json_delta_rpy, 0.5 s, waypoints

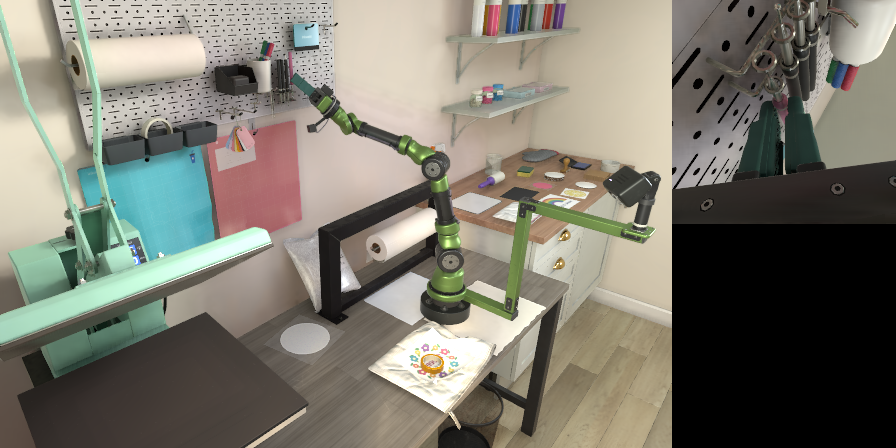R 261 -424 1536, 60 -44 67, 60 80 0, 10. Camera 1216 735 1721, -63 -66 -41, -71 70 -2

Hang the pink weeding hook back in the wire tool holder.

{"arm": {"position": {"x": -0.1, "y": 0.1, "z": -19.1}, "rotation": {"roll": -0.4, "pitch": -0.1, "yaw": 0.1}, "grip": 0.00}}
